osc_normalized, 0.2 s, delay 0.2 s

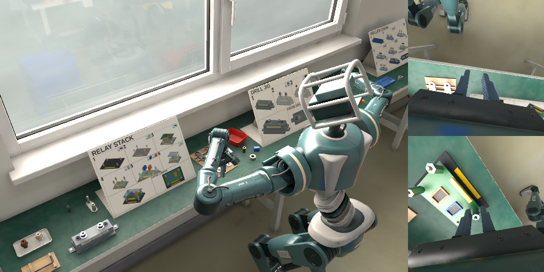R 414 -649 45, 1 1 -100, -91 42 -1, 21. L 302 321 131, 0 0 -100, 6 100 0, 28. Base. Camera -583 1051 1229, 64 -47 -61, -60 -80 0

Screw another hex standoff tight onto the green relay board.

[0.000, -0.001, 0.000, 0.008, 0.001, 0.647, 0.61, 0.000, 0.000, 0.000, 0.000, 0.000, 0.000, 0.50, 0.000, 0.000, 0.000]
